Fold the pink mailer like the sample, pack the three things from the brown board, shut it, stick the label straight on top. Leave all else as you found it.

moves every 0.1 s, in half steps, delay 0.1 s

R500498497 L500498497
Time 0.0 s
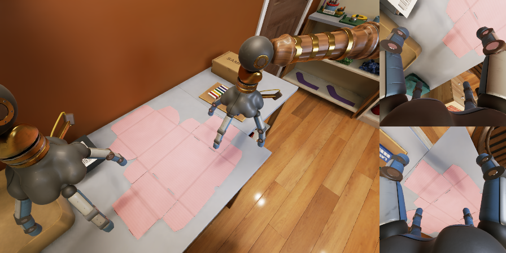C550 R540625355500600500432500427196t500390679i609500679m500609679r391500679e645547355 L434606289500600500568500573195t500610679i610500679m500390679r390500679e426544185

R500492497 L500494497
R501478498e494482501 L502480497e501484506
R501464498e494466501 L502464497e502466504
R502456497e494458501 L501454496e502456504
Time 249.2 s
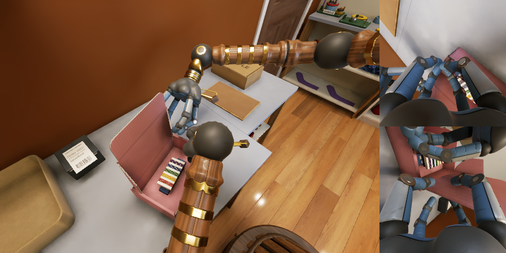C550 R482619351459553425420440501057t500461679i541499679m500538679r460500679e611567379 L510633338499586551571537441000t500503670i514499678m503486678r486499678e487601205

R492496491t500505500i495501500m500494500r505500500
R495496491t500505500i495501500m500495500r505500500
R493496490t500505500i495502500m500494500r505500500
R493496493t500505500i496502500m500494500r505500500
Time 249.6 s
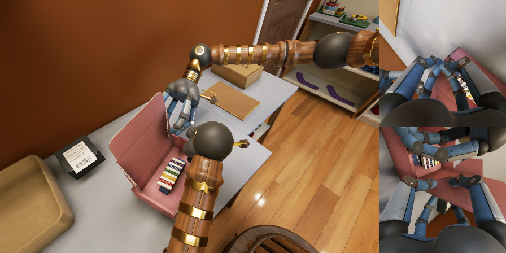C550 R481618349459553426420440501045t500467679i535498679m500531679r466500679e610567379 L510633338499586551571537440000t500503670i514499678m503486678r486499678e487601205

R493496493t500505500i496502500m500494500r505500500
R495496494t500505500i496502500m500494499r505500500
R496496496t500505500i496502501m500494500r505500500
R494496497t500505500i496502501m500499500r505500500
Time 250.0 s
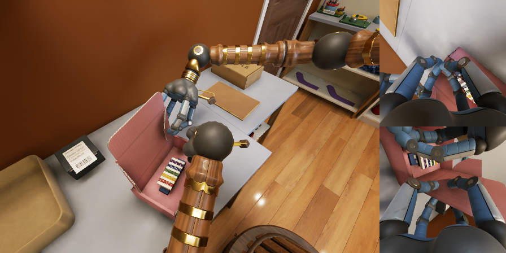C550 R479618348459553426420440501032t500473679i530498678m500525679r471500679e609567379 L510633338499586551571537440000t500503670i514499678m503486678r486499678e487601205

R495496494t500505500i501502500r505500500e491492502
R495498494t500505500r505500500
R497496497t500505500r506500500
R497496497t500499500r506500500
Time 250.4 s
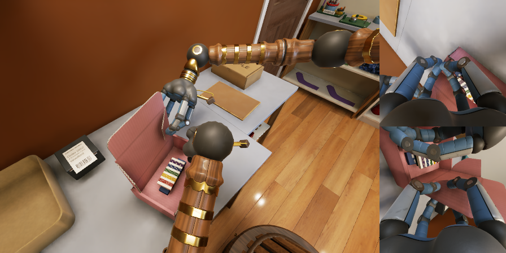C550 R478617347459553426420440501026t500479679i530499679m499524679r477500679e608565379 L510633338499586551571537440000t500503670i514499678m503486678r486499678e487601205

R496496498t500499499r506500499
R496496498t500511494i486500494m501485493r514500492
R497496497t500523488i472501485m500471483r526500482
R497496497t500530482i463501477m500463474r535499474
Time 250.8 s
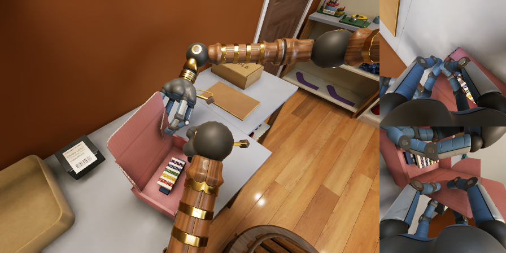C550 R478616346459553426420440501018t500481678i525499676m500519677r484501677e608565379 L510633338499586551571537440000t500503670i514499678m503487678r486499678e487601205

Rt500524484i474500483m501474481r528498479
Ri481504488r527497480
R500494500i484506489r527496480
Ri485507490
R503498500t500512493i492504495m501487492r514498491
R511502503t500501500i499500500m500499500r501500500
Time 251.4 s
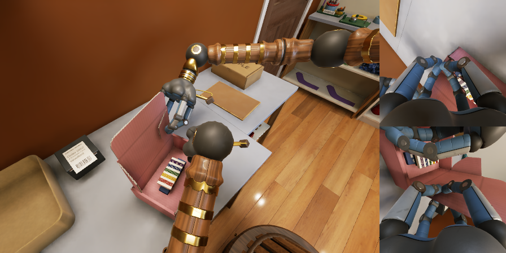C550 R478616346460553426420440501008t500485676i513496671m499513674r488502675e608565379 L510633338499586552571537440000t500503670i514499678m503487678r486499678e487601205

R515506505t500499500i501500500m500501500r499500500
R513508505t500498500i502500500m500501500r498499500
R510510505t500498499i502500499m500501499r498499499 Lt500507505i492501495m496508496r507501496
R507508505t500497500i502500500m500501499r498498500
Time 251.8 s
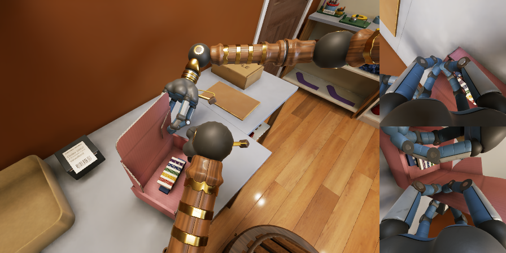C550 R480617347459553426420440501013t500484677i515495671m499516675r486504675e610566379 L510633338499586552571537441000t500503670i514499678m504486678r486499678e487601205

R507506505t500487501i514502504m500511501r487497502 Lt500506505i490501494m496510495r509501495
R508506506t500478502i526504506m501521503r477496503 Lt500505504i488501494m496511494r510501494
R508504506t500478502i536505506m501530503r468495502 Lt500504504i487501493m496513493r511501493
R507504505t500480501i541506503m501525502r468497501 Lr512501493
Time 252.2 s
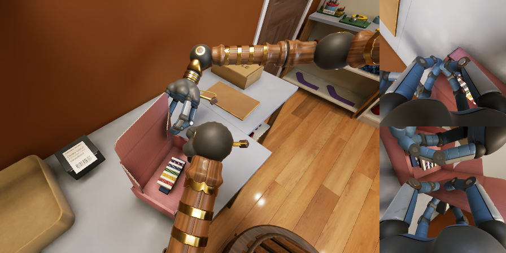C550 R481618348459553426420440501035t500471678i527496675m499526676r475502677e611567379 L509633338499586552571537441000t500503670i514499678m504486678r487499677e487601205

R507504505t500483501i540505499m501520501r479499501 Li487501493m496514493
R505504506t500483500i537504496m500516501r485501501
R507502507t500488500i521501498
R507502507i505500500m500506500 Lt500505504i488501493m496512494r510501494
